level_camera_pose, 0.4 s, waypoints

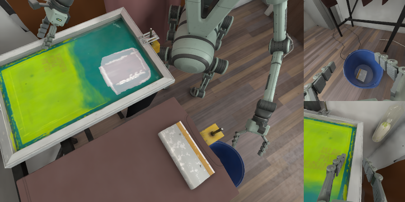R -458 542 497, -66 66 -36, -47 1 88, 57. L 473 849 67, -24 57 -79, -95 1 30, 116. Camera 1332, 0 93 37, 100 0 0
R386635374434566464453501588057 L618712267476557421405501530116

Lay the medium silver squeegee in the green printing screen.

R406611350433564463455505589116
